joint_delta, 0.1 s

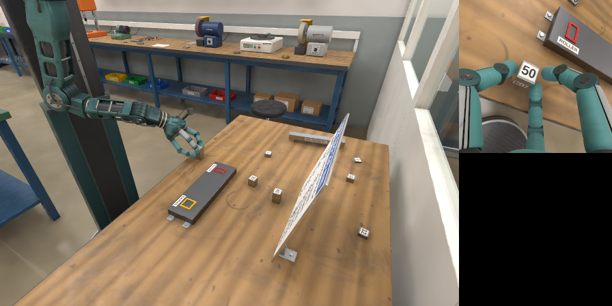R joints -44 -21 105 37 -30 75, 350 232 43, 73 21 -64, 28 -96 0, 28, tips 0 -35 152, 16 9 152, -12 7 153. Torso joints 811. Base. Camera 999 -226 540, -60 59 -55, 71 71 -1

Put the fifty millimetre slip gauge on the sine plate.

R500500500500500500495t500499500i497498500m504497500
